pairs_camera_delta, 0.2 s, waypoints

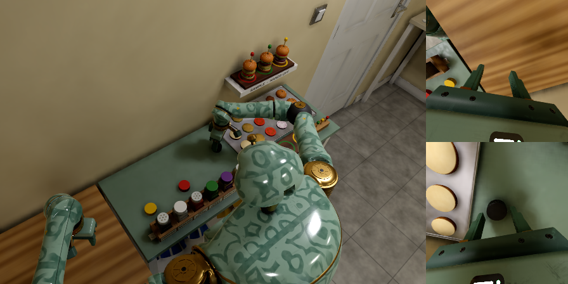R 19 7 1415, -10 62 78, -37 71 -60, 56. L -402 304 977, -9 62 78, -100 -3 -9, 56. Base. Camera 1144, 9 -62 -78

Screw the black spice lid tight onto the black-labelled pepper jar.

R: position x=-1 y=+11 z=+14 rotation rx=+0.0 ry=+0.0 rz=+0.1 | L: position x=+0 y=+0 z=+0 | base forward=+0 left=+0 turn_left=+0.0
